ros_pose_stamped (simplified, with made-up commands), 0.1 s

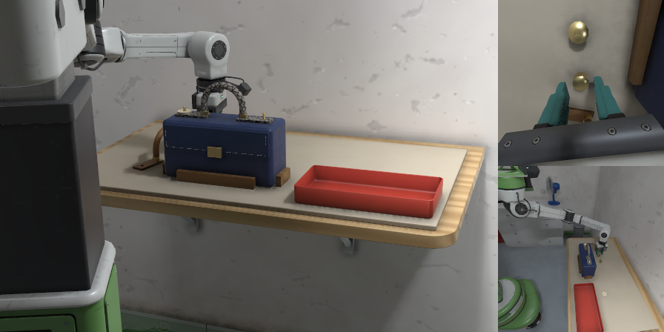R 856 -226 51, 0 0 -100, -96 28 0, 38. Base. Camera -962 -239 595, 95 -4 -32, -5 -100 -3
pose: {position: {x: 0.8558, y: -0.2265, z: 0.0508}, orientation: {x: 0.598, y: -0.801, z: 0.000, w: 0.002}}
gripper: {position: 0.0384}
base: {forward: 0.0000, left: 0.0000, turn_left: 0.000}

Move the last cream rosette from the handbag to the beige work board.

pose: {position: {x: 0.8542, y: -0.2252, z: 0.0969}, orientation: {x: 0.573, y: -0.820, z: 0.000, w: 0.002}}
gripper: {position: 0.0454}
